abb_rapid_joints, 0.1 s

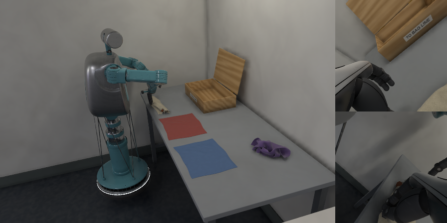R joints 91 18 -119 111 59 -29 20, 330 41 37, 0 -2 -100, 3 100 -2, 0, tips 14 41 125, 21 49 125, 3 49 126. L joints 65 42 -79 137 28 -102 90, 405 145 123, 0 0 -100, -99 -13 0, 60, tips 15 -9 124, 21 -84 125, 4 -84 125. Torso joints 309. Base. Camera -21 -2002 963, 21 87 -44, 96 -27 -8
T_ROB_R: MoveAbsJ [90.9,17.8,-118.8,111.5,58.5,-29.5,20.5], vmax, fine, tool0;
T_ROB_R: g_MoveTo 0.0;
T_ROB_R: Set_thumb [13.8,40.8,124.6];
T_ROB_R: Set_index [20.9,49.0,125.2];
T_ROB_R: Set_middle [3.2,48.6,126.0];
T_ROB_L: MoveAbsJ [65.1,42.4,-78.6,136.5,28.4,-101.5,90.2], vmax, fine, tool0;
T_ROB_L: g_MoveTo 60.1;
T_ROB_L: Set_thumb [15.3,-9.0,124.3];
T_ROB_L: Set_index [21.4,-84.0,125.0];
T_ROB_L: Set_middle [4.1,-84.1,125.1];
Set_torso [309.4];
Set_base [0.0,0.0,0.0];

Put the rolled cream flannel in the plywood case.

T_ROB_R: MoveAbsJ [88.4,17.9,-118.8,111.0,55.3,-29.9,21.4], vmax, fine, tool0;
T_ROB_R: Set_thumb [18.1,69.1,111.6];
T_ROB_R: Set_index [19.2,32.1,117.6];
T_ROB_R: Set_middle [5.1,37.3,119.8];
T_ROB_L: g_MoveTo 60.3;
T_ROB_L: Set_thumb [15.4,-8.9,124.3];
T_ROB_L: Set_index [21.4,-84.2,125.0];
T_ROB_L: Set_middle [4.1,-84.3,125.1];
Set_base [0.1,0.0,0.0];
